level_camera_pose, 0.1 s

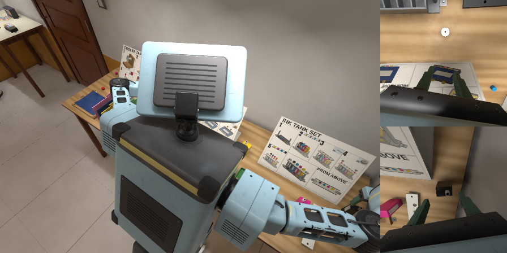R 753 910 295, 0 100 -1, 96 0 -27, 70. L -50 925 803, 1 100 -1, -66 1 75, 46. Base. Camera 1037, 0 77 63, 100 1 0
R688727324500600499596500473070 L487731451501600499434501575046 B500500500

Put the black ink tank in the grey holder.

R689732324501600499593499464066
